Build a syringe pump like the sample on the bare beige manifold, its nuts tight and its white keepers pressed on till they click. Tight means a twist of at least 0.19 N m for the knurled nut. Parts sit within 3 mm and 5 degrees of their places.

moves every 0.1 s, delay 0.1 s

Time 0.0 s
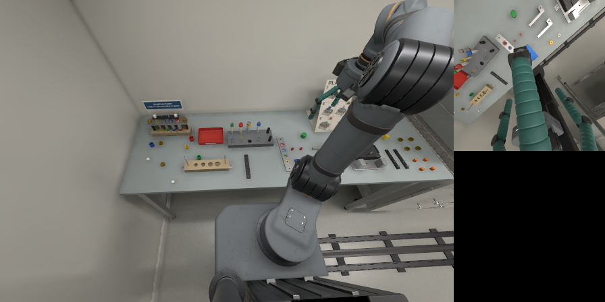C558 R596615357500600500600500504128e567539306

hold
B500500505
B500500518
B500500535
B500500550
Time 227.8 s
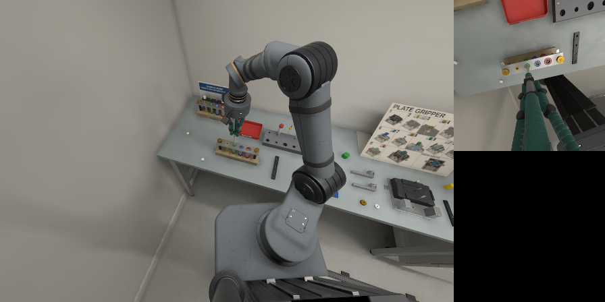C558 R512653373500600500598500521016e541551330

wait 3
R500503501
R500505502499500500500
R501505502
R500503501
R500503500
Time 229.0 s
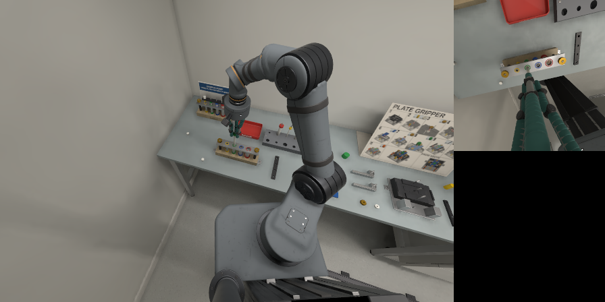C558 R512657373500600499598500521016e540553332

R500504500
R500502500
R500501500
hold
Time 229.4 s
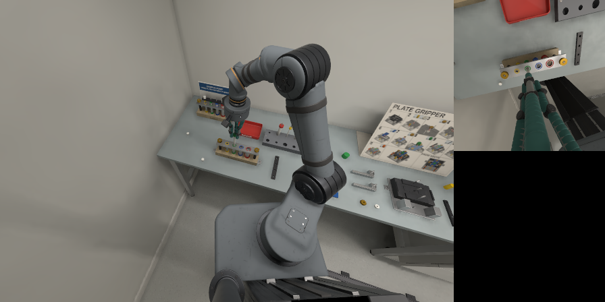C558 R512659374500600499598500521016e539553332

hold
R500508500
R500518500
R500525500
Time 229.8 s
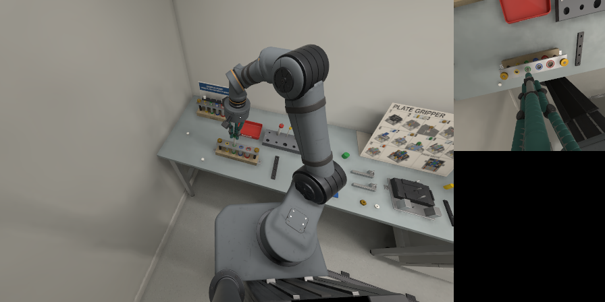C558 R512663374500600499598500522016e538555334

R500527500
R500525500e497514507
R500521500
R500513500
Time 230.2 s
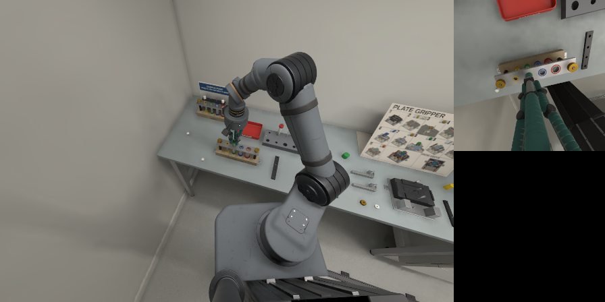C558 R511674373500600499598500521016e536561337

R500507500501500501514
R500502500500500500508
hold
hold
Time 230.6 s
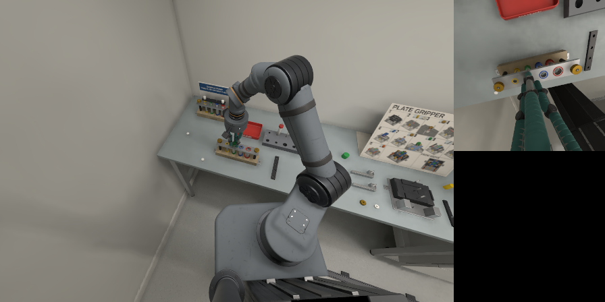C558 R511676373500600499598500522024e536562338

hold
hold
hold
hold
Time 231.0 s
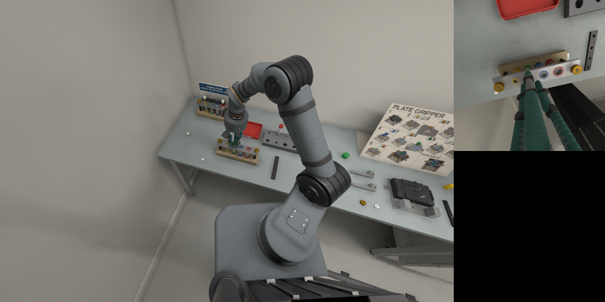C558 R512676373500600499598500522025e536562338

R500491500
R500481500
R501477499
R502478500500500500516
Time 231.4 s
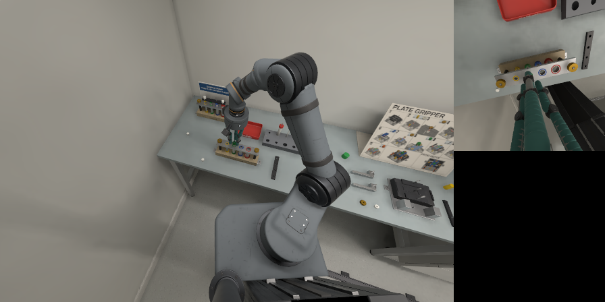C558 R512670373500600499598500521025e537560336

R508481504
R517484509
R531491515
R542496520
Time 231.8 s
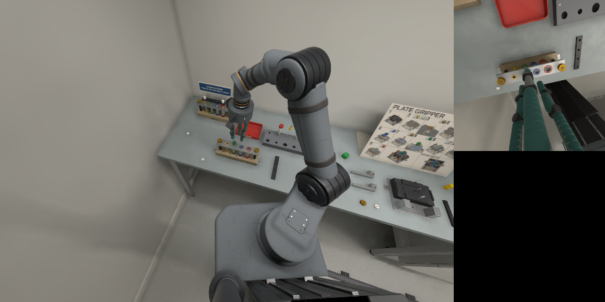C558 R520662377500600499598500522041e544555334

R549501523500500500500
R550503524
R549504523
R549504523
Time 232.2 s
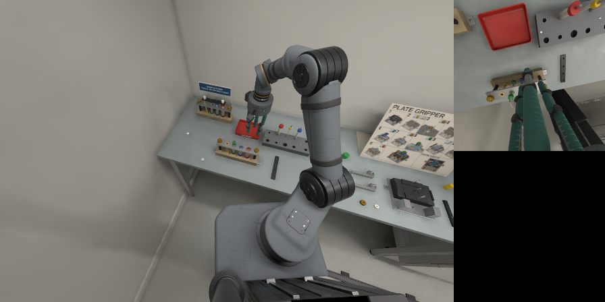C558 R541663387499600499598501522040e555558339

R549504524501500499500
R549504524
R549504524
R547504522e524516513
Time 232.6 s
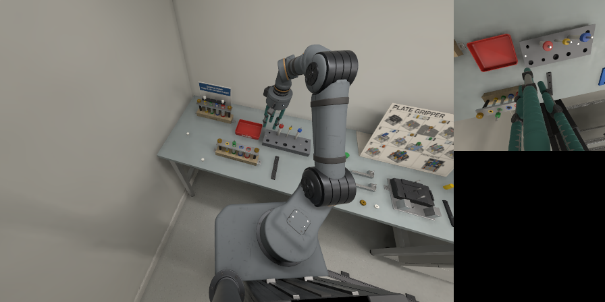C558 R560664396499600499598501522040e563561344

R540503519e521516510
R532503515
R520505510
R509507505
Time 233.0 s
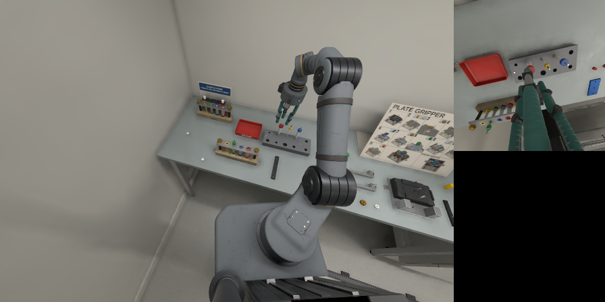C558 R577666403499600499598501522040e573569350

R502505502
R500502500
hold
R500500500
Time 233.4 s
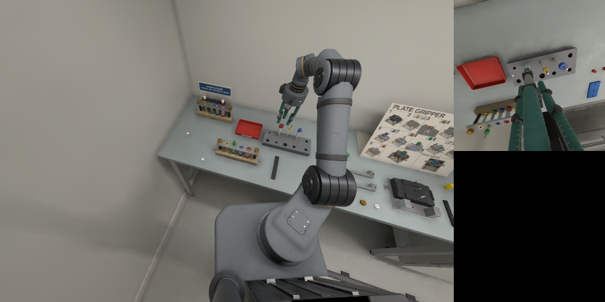C558 R578668404500600499598500522040e573569351

hold
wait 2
R500507500
R500513501501500500500
R500518501
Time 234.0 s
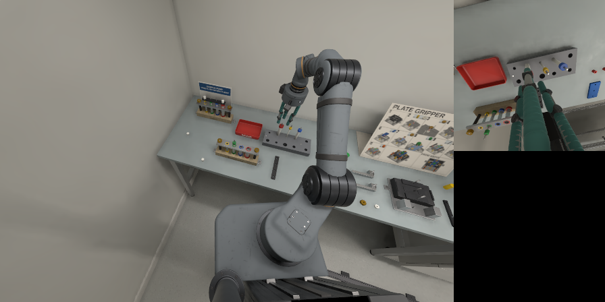C558 R578669404500600500598500522040e573570351

R500520500
R500518500
R500514500
R500509500
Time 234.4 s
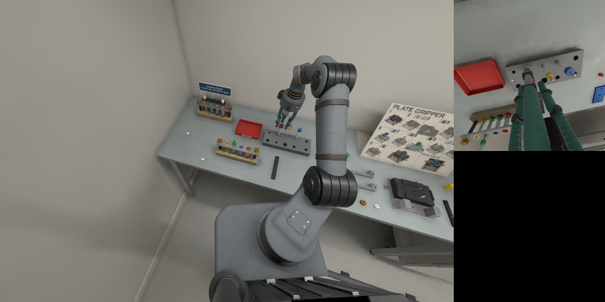C558 R578677404500600500598500522040e574573353

R500504500
hold
hold
R500500500500500500475
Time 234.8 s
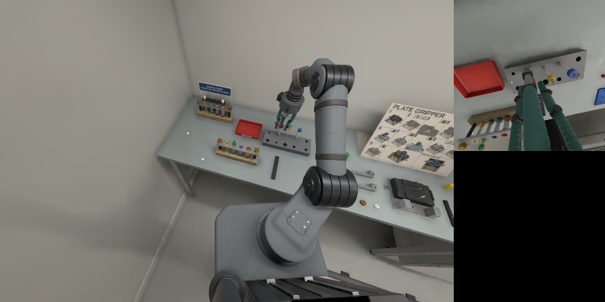C558 R578679404500600500598500522040e574575353

hold
hold
hold
hold
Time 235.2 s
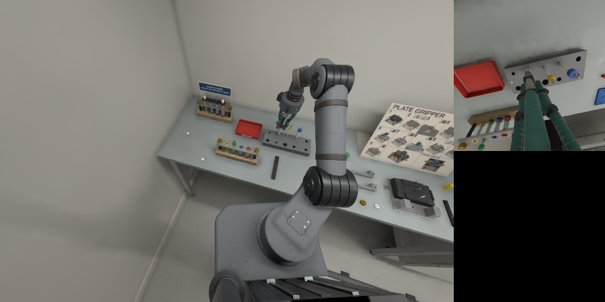C558 R578679404500600500598500522024e574575353

hold
hold
hold
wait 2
R500490500
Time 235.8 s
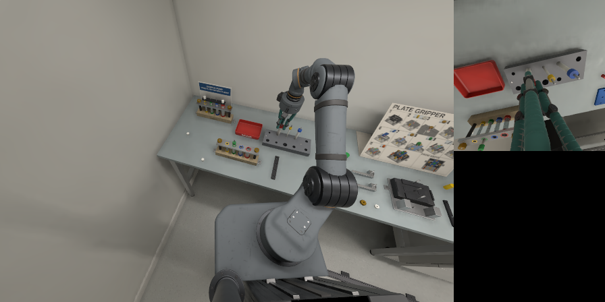C558 R578679404500600500598500522023e574575353

R500480500
R499478499
R497481497
R489484492
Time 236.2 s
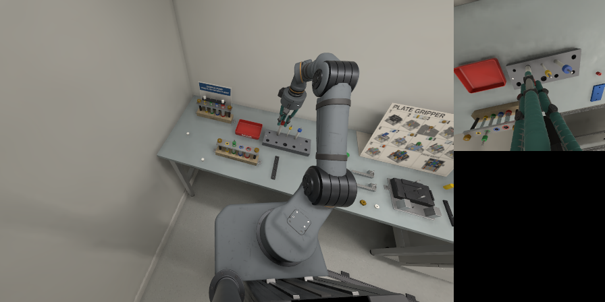C558 R578672404500600501598500522023e574571352

R480487485
R470486476
R463484470
R459482468
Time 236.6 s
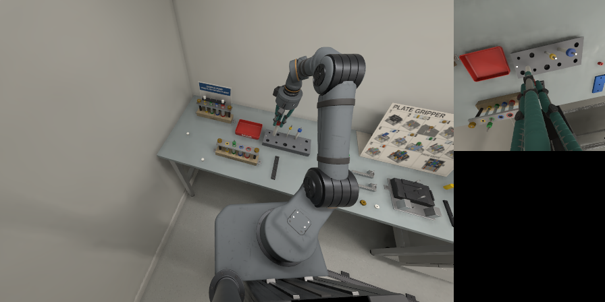C558 R565664394500600502598499522023e567560342

R459482468
R459483468
R458483467498500501500
R459483468
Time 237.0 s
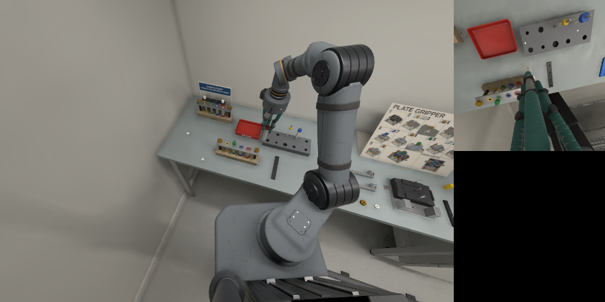C558 R549657382500600501598499522023e561553333

R460484469
R465489473e489494483
R472494479
R484501487
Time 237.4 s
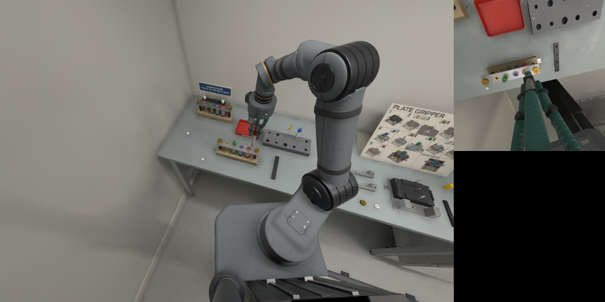C558 R532652369500600501598499522023e554548323

R493505495
R498506499
R500503501
hold
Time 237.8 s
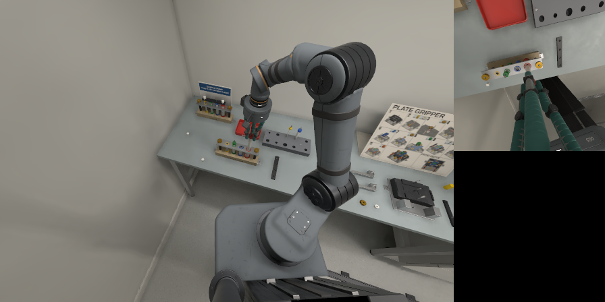C558 R530653367500600500598500522023e553548323

R500500500500500500500
R500501500
hold
hold
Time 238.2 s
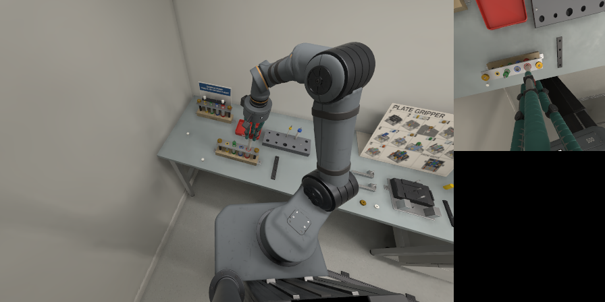C558 R530654368500600500598500522023e553548323

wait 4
R500502500
R500503500
R500504499
R500504499
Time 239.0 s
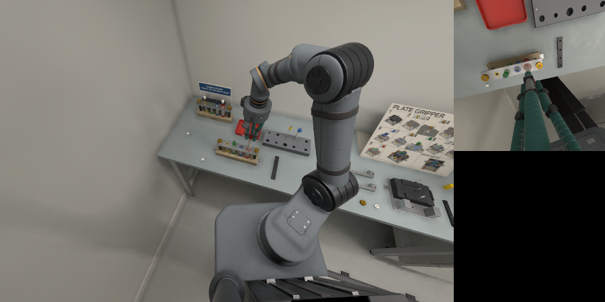C558 R530655367500600500598500522023e552549324

R500504500
R500504500
R500505500
R500505500
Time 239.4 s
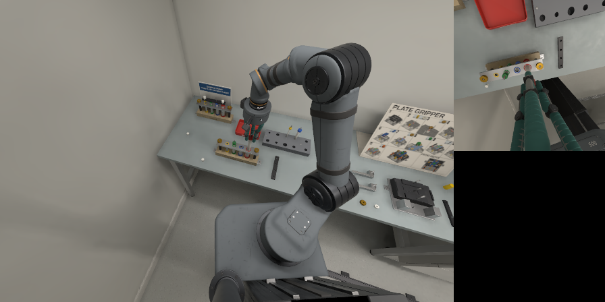C558 R530657367500600500598500522023e552549324

R500505500
R500504500
R500502500
R500501500
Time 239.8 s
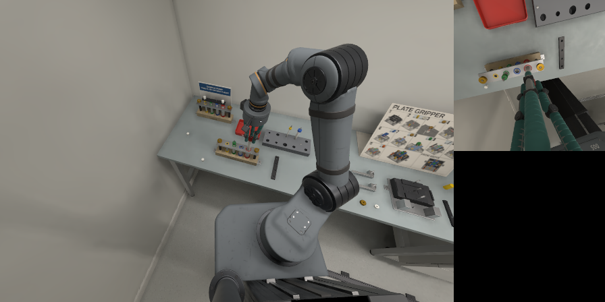C558 R530659367500600500598500522023e552550325

hold
hold
R500508500
R500518500
R500525500
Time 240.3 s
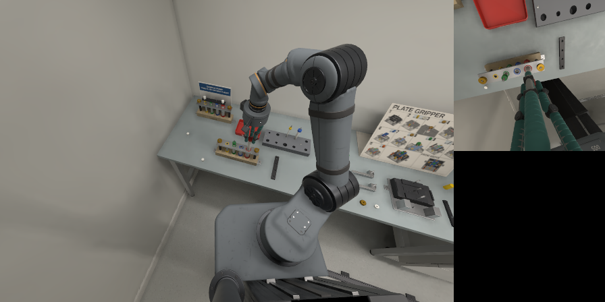C558 R530660368500600500598500522023e551550326

R500527500
R500525500
R500521500500500500500
R500513500
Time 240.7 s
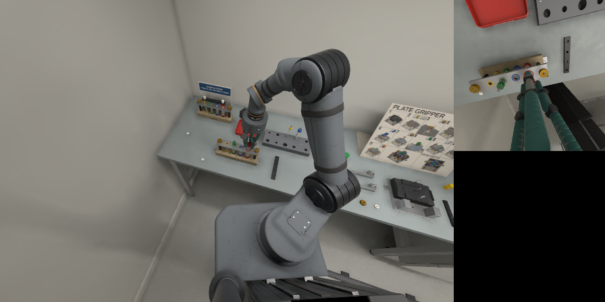C558 R530673367500600499598500522023e548557332

R500506500500500500514
R500502500500500500508
hold
hold
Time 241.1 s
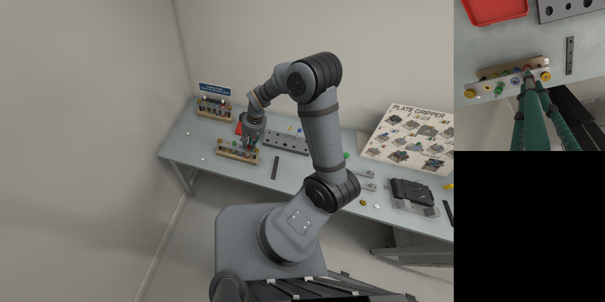C558 R530676367500600499598500522031e548557333

hold
hold
R500490500
R500481500
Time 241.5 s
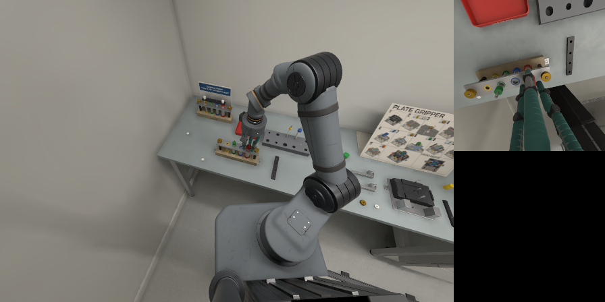C558 R530675367500600499598500522032e548557333

R500478499
R501479500
R507481504
R515485508
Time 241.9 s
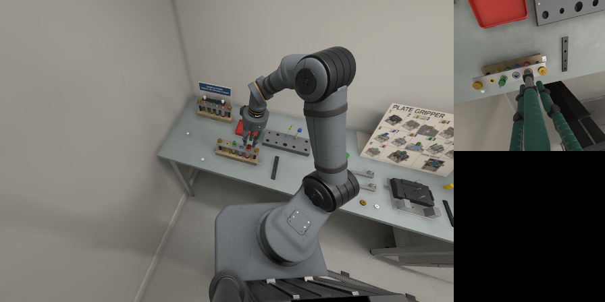C558 R531664368500600500598500522032e551552328

R527490515
R537495522
R544501525
R546504526
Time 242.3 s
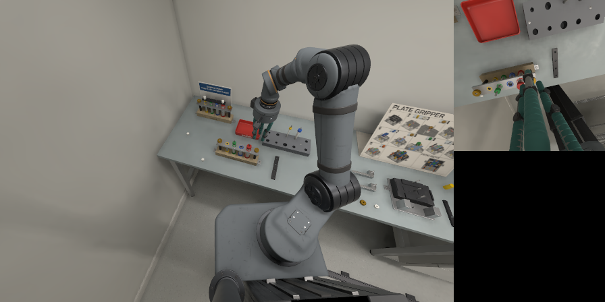C558 R546662376500600499598501522032e559553331

R546504526
R546504526
R546504526
R546505526
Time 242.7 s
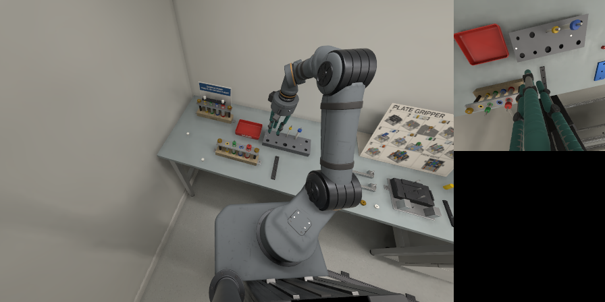C558 R564663386499600499598501522032e566556337

R546505526502500499500
R544504525
R537503521e519518512
R529504516
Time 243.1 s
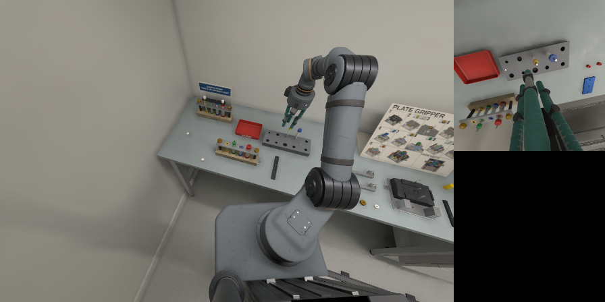C558 R585666397499600499598501522032e578566345

R518506510
R507506505
R501504502
R500502501
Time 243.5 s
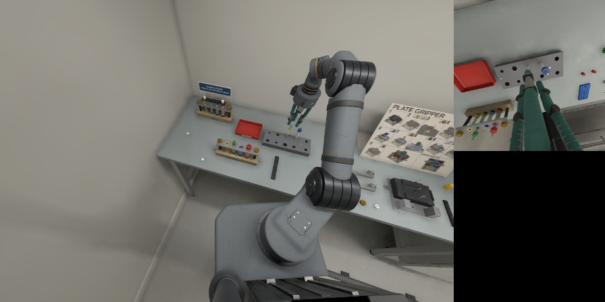C558 R590668400500600500598500522032e581569348

R500501500
hold
hold
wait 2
R499507499
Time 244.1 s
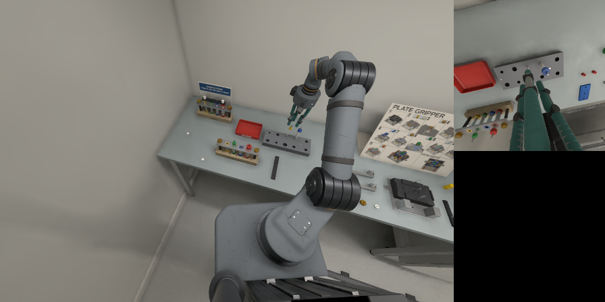C558 R590668400500600500598500522032e581569348

R499513499
R499518499
R500520500
R500518500
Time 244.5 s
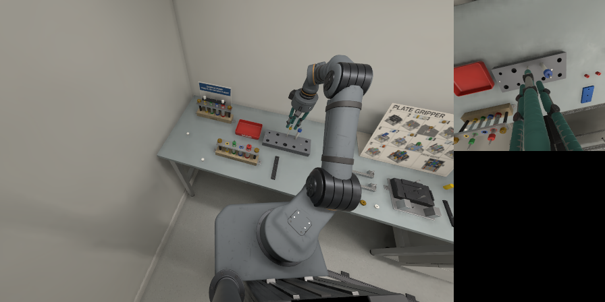C558 R590674400500600500598500521032e581571349

R500514500
R500509500
hold
R500501500
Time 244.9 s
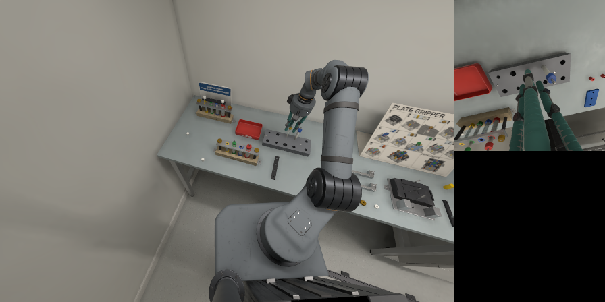C558 R590680400500600500598500522032e581574350

hold
hold
R500500500500500500476
hold
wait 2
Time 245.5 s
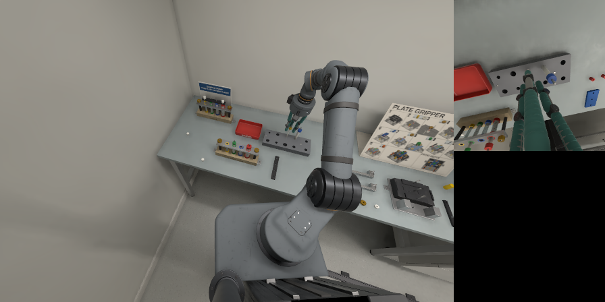C558 R590680400500600500598500522025e581574351

hold
hold
hold
hold
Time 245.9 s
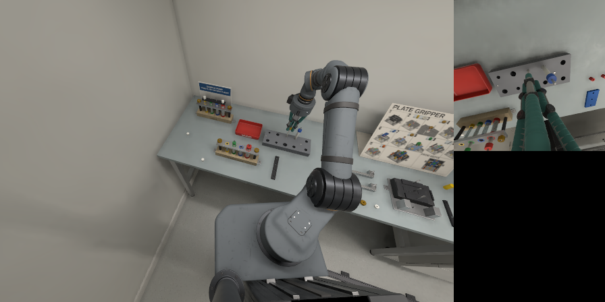C558 R590680400500600500598500522013e581574351

hold
hold
R500490500
R500481500
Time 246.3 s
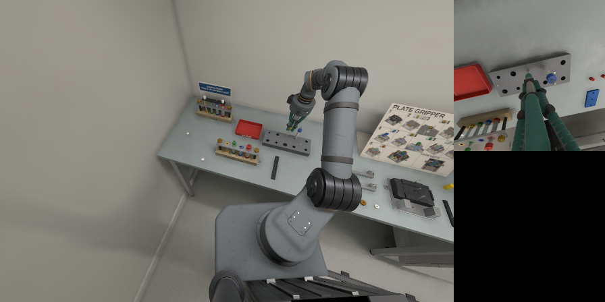C558 R590679400500600500598500522013e581574350

R499478499
R496481499
R488485497
R477488494
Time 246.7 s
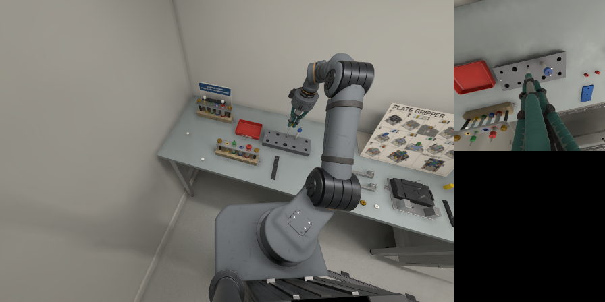C558 R588670399500600500598500521014e579568347

R464487490
R456484487
R452483486
R451484485
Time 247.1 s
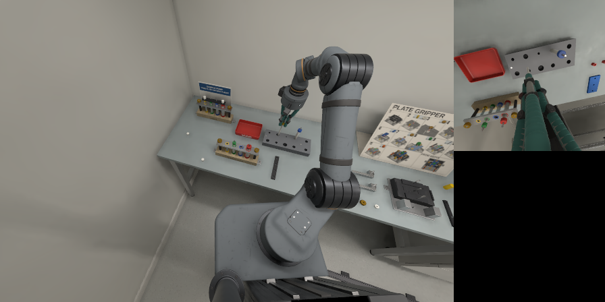C558 R570663395501600501598499522013e569560342

R451484485
R451483485e477491488
R450483486499500501500
R451484486
